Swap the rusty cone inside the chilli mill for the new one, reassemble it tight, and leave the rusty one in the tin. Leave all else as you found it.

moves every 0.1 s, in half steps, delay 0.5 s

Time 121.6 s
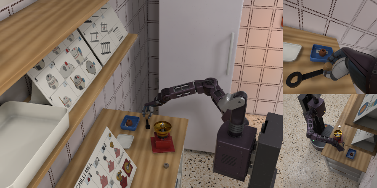C532 R501793660477594474425500566018t512521604i520552605m505552605r492534550l482533545e594739649

R553442438
R562468429495500497500
R565488424494500499500
R551506437
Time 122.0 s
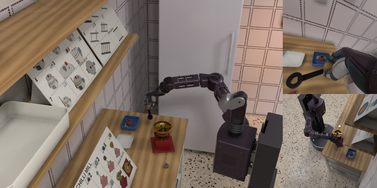C532 R504772655478594473425501566018t512521604i520552605m505552605r491535548l482534544e599731648

R532522458e529508502
R516524479497500498500
R505514491
hold
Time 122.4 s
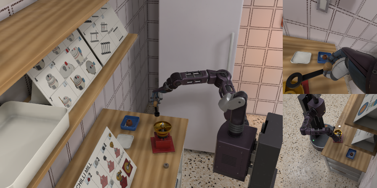C532 R515762644478593471425503566018t512521604i520552605m505552605r491535548l482534543e608725648

R499500497
hold
hold
R499500497504498500500
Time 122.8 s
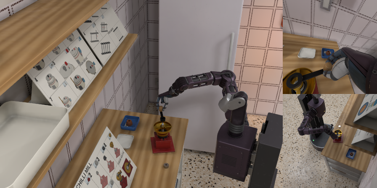C532 R521765636478592469425504566018t512521604i520552605m505552605r491535548l482534543e615727648

R497502496506498501500
R497504496506498501500
R499506497
R501508498
R501510498
